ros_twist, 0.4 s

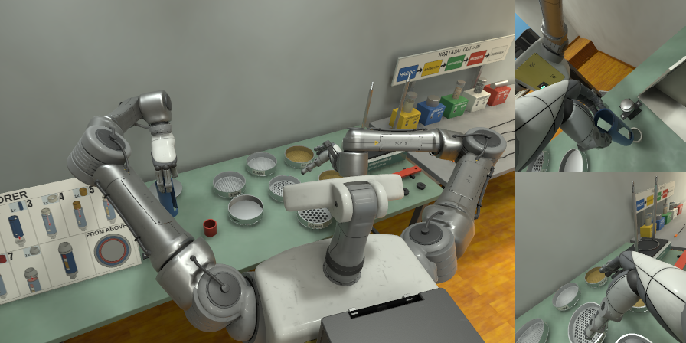R 618 -181 941, 55 53 -64, 70 -72 0, 104, tips 9 -10 133, 25 112 135, 7 113 135, -11 113 131. L 595 306 966, 2 1 -100, 100 4 2, 44, tips 13 -19 134, 27 -80 135, 7 -79 136, -11 -46 60. Base. Camera -304 260 1711, 75 -20 -63, -26 -97 1

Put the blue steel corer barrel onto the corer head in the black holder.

right_twist: {linear: {x: 0.000, y: 0.001, z: 0.000}, angular: {x: 0.00, y: 0.00, z: 0.00}}
right_gripper: {position: 0.104}
right_thumb: {thumb_x: 0.000, thumb_y: 0.000, thumb_z: 0.000}
right_index: {index_x: 0.000, index_y: 0.000, index_z: 0.000}
right_middle: {middle_x: 0.000, middle_y: 0.000, middle_z: 0.000}
right_ring: {ring_x: 0.000, ring_y: 0.000, ring_z: 0.000}
left_twist: {linear: {x: -0.063, y: 0.020, z: 0.018}, angular: {x: 0.00, y: -0.01, z: 1.71}}
left_gripper: {position: 0.030}
left_thumb: {thumb_x: 0.000, thumb_y: 0.000, thumb_z: 0.000}
left_index: {index_x: 0.000, index_y: 0.000, index_z: 0.000}
left_middle: {middle_x: 0.000, middle_y: 0.000, middle_z: 0.000}
left_ring: {ring_x: 0.000, ring_y: 0.000, ring_z: 0.000}
cmd_vel: {linear: {x: 0.000, y: 0.000}, angular: {z: 0.000}}
